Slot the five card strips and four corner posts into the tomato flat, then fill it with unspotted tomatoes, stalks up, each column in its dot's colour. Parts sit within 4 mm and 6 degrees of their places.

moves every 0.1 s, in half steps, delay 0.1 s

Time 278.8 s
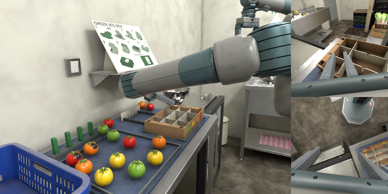C514 R636510507500600500411500455128e718463503 L531578508588547512514500401026e486531416

L382510584500434500500
L379512581501434502500
L379512581501434502500
L378510579501436502500e497498499
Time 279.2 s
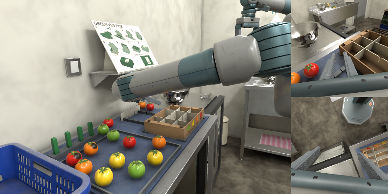C514 R636510507500600500411500455128e718463503 L511580522577547544550500413026e484532412

L380510578499438503500e505498506
L384508574499440503500e507498515
L406508560499450503500e509502516
L431504542501464502500
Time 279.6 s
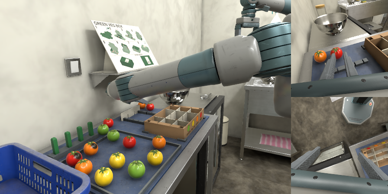C514 R636510507500600500411500455128e718463503 L490582535557548567577499436026e484532412

L462502524501478502500
hold
hold
hold
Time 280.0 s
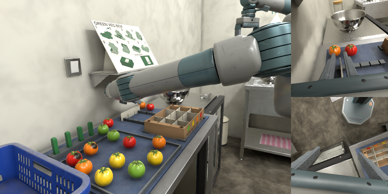C514 R636510507500600500411500455128e718463503 L483583540547548574584500446026e485532413

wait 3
L504496498
hold
hold
L503512497
